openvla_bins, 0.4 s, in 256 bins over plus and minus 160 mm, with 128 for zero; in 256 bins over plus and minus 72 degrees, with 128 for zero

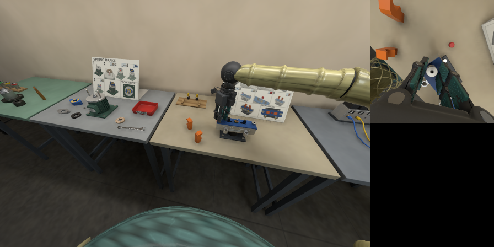R 191 -37 665, 0 75 67, 90 -29 33, 29. Base. Camera 532, 0 -74 -67

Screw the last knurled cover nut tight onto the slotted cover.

128 128 128 128 128 128 0 128 128 128
